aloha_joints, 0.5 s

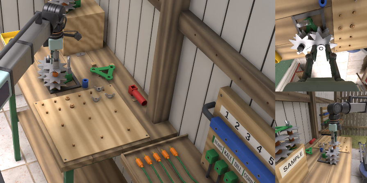R joints 42 92 138 138 0 -92 56, 594 -497 102, 0 0 -100, -99 15 0, 25. Torso joints 665. Base. Camera -866 -1 1184, 67 -41 -62, -46 -88 10
[0.741, 1.604, 0.138, 0.138, 0.001, -1.602, 0.985, 0.26, 0.665, 0.000, 0.000, 0.000]

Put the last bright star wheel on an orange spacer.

[0.741, 1.578, 0.138, 0.138, 0.001, -1.575, 0.984, 0.12, 0.665, 0.000, 0.000, 0.000]
